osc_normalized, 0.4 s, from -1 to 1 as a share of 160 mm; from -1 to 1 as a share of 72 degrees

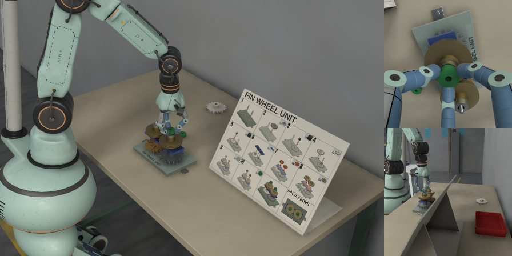R 296 -175 988, 0 1 -100, -70 72 1, 24, tips 0 -20 146, 18 10 146, -16 10 146. Base. Camera -530 -1317 1883, 53 66 -54, 78 -62 1

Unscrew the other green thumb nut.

[0.002, -0.001, 0.002, 0.000, -0.001, -0.298, 0.55, -0.006, -0.084, 0.023, 0.094, 0.061, 0.033, -0.098, 0.044, 0.034, 0.000, 0.000, 0.000]
